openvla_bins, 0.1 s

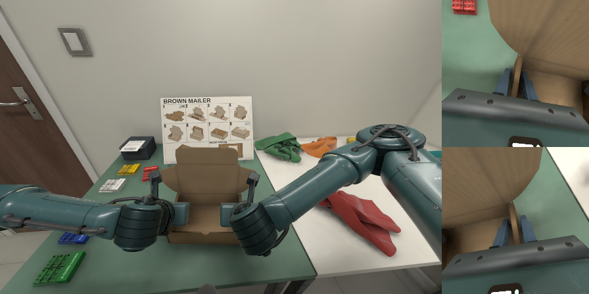R 57 184 444, 2 25 97, 100 0 -3, 24. L -132 184 445, 1 27 96, 100 1 -1, 24. Base. Camera 426, 0 -85 -52

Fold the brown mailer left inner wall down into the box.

129 117 118 114 130 132 56 123 116 119 115 127 127 55 128 128 128
